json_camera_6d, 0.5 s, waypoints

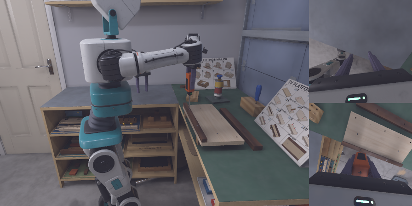R 209 -99 1122, 1 93 36, 27 34 -90, 42. L -93 -95 1476, 2 93 36, 85 -21 49, 60. Base. Camera 542, -2 -93 -36
{"right": {"position": [0.209, -0.099, 1.122], "rotation": [0.963, -0.106, 0.248, 0.269, 0.343, -0.900], "gripper": 0.042}, "left": {"position": [-0.093, -0.095, 1.476], "rotation": [-0.531, -0.298, 0.793, 0.847, -0.207, 0.490], "gripper": 0.060}, "base": [0.000, 0.000, 0.000]}

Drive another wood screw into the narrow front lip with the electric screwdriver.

{"right": {"position": [0.210, -0.089, 1.125], "rotation": [0.964, -0.100, 0.245, 0.264, 0.345, -0.901], "gripper": 0.032}, "left": {"position": [-0.092, -0.095, 1.476], "rotation": [-0.531, -0.299, 0.793, 0.847, -0.206, 0.490], "gripper": 0.060}, "base": [0.000, 0.000, 0.000]}
